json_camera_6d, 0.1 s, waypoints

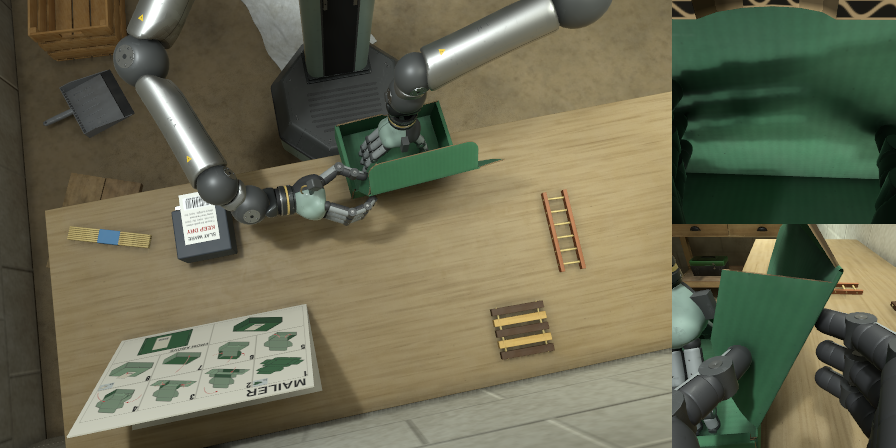R 57 -68 1021, 97 -13 22, 19 94 -27, 44, tips 0 -32 144, 23 29 146, 0 30 146, -23 29 146. L 139 -164 1184, 0 39 92, 98 -16 6, 126, tips 0 74 146, 23 -74 147, 0 -74 147, -23 -74 147. Base. Camera 2009, 0 -20 -98
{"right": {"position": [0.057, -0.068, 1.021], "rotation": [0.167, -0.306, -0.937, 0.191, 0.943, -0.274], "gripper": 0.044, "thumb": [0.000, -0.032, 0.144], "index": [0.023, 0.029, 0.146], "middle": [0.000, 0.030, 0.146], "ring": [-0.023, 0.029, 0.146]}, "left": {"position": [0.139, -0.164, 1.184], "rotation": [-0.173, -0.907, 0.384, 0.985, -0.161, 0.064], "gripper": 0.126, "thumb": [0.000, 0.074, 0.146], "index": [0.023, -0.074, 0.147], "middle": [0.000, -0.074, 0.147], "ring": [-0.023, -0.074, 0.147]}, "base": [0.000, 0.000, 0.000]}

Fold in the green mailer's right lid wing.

{"right": {"position": [0.049, -0.069, 1.024], "rotation": [0.188, -0.206, -0.960, 0.172, 0.969, -0.175], "gripper": 0.050, "thumb": [0.000, -0.035, 0.144], "index": [0.023, 0.033, 0.146], "middle": [0.000, 0.033, 0.146], "ring": [-0.023, 0.033, 0.146]}, "left": {"position": [0.140, -0.164, 1.196], "rotation": [-0.169, -0.907, 0.386, 0.986, -0.157, 0.064], "gripper": 0.115, "thumb": [0.000, 0.069, 0.148], "index": [0.023, -0.074, 0.147], "middle": [0.000, -0.074, 0.147], "ring": [-0.023, -0.074, 0.147]}, "base": [0.000, 0.000, 0.000]}
